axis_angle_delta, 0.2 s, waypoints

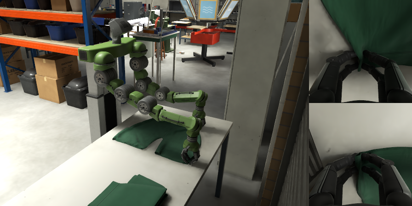R 690 -202 773, -3 0 -100, -100 1 3, 4, tips 19 -11 144, 18 9 143, -18 10 143, -18 -12 144. L 587 205 773, -3 0 -100, -100 1 3, 7, tips 19 12 144, 18 -11 144, -18 -11 144, -18 9 143. Base. Camera 1107 -1389 1702, -45 80 -41, 87 49 1

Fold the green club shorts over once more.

right position: -0.2 0.0 -0.6; rotation: 0.30 0.95 0.07 0.5; gripper: 1.4; thumb: 0.0 -0.5 0.2; index: 0.0 0.6 0.3; middle: 0.0 0.6 0.3; ring: 0.0 -0.4 0.2
left position: 0.0 0.0 -0.5; rotation: 0.02 1.00 0.09 0.3; gripper: 1.2; thumb: 0.0 0.3 0.1; index: 0.0 -0.3 0.1; middle: 0.0 -0.2 0.2; ring: 0.0 0.4 0.2
base: 0.0 0.0 0.0
